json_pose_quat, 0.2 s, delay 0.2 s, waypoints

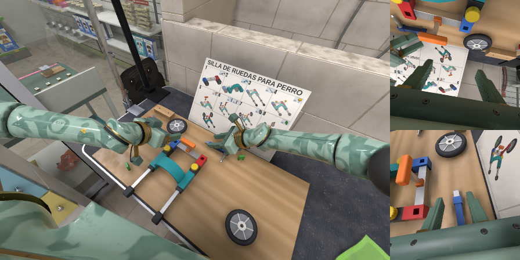R 527 102 56, 12 75 -64, 99 -17 -1, 42. L 439 255 155, 74 -18 -65, 25 97 1, 80. Base. Head 22 50. Camera 135 29 598, 59 24 -77, 38 -93 0
{"right": {"position": [0.527, 0.102, 0.056], "rotation": [0.276, -0.695, -0.583, -0.319], "gripper": 0.042}, "left": {"position": [0.439, 0.255, 0.155], "rotation": [0.418, 0.115, 0.900, -0.048], "gripper": 0.080}, "base": [0.000, 0.000, 0.000], "head": [0.385, 0.876]}

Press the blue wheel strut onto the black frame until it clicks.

{"right": {"position": [0.532, 0.115, 0.030], "rotation": [0.276, -0.692, -0.583, -0.324]}, "left": {"position": [0.438, 0.255, 0.155], "rotation": [0.416, 0.114, 0.901, -0.050]}, "head": [0.382, 0.876]}
